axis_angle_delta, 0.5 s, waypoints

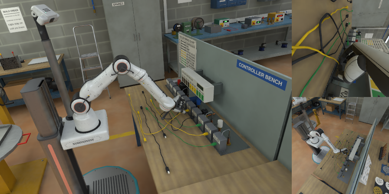R 791 95 32, 77 0 -64, 1 100 0, 0, tips 26 56 155, 28 76 157, 9 63 90, -14 59 80, -31 59 73. Base. Camera 278 -1170 912, 15 87 -47, 97 -22 -11

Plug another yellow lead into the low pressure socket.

position: 0.2 0.0 -0.1; rotation: 0.27 0.83 -0.50 0.1; gripper: 0.5; thumb: -0.2 -0.8 0.0; index: -0.3 0.8 0.0; middle: -0.1 0.0 1.3; ring: 0.0 -0.2 1.1; little: 0.1 -0.3 1.1
base: 0.0 0.0 0.0
